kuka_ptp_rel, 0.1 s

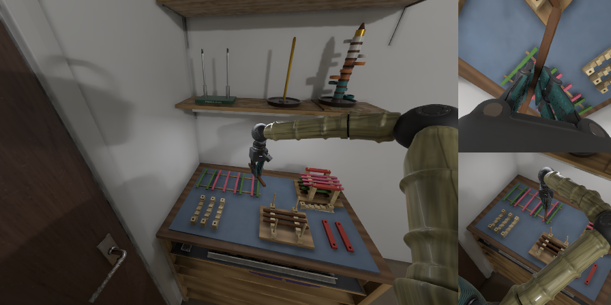R joints 119 40 53 98 -70 -71 36, 785 -229 179, 1 0 -100, -18 98 0, 13. Torso joints 670. Base. Camera 140 -10 693, 86 -9 -51, -11 -99 0

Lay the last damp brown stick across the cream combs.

PTP_REL {A1 1.32, A2 1.94, A3 0.00, A4 3.05, A5 -0.72, A6 -0.81, A7 -2.73}
GRIP(12.4)
SET_torso({t1 -1.0})
